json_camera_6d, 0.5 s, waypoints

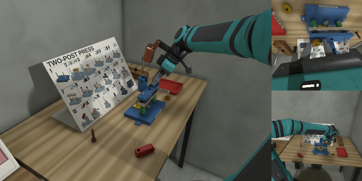R 84 -45 848, -51 68 53, -22 49 -84, 39. Camera 530, 1 -86 -51
{"arm": {"position": [0.084, -0.045, 0.848], "rotation": [0.829, 0.549, 0.102, -0.223, 0.492, -0.842], "gripper": 0.039}}

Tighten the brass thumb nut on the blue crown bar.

{"arm": {"position": [0.086, -0.046, 0.847], "rotation": [0.968, 0.214, -0.129, -0.222, 0.498, -0.838], "gripper": 0.039}}
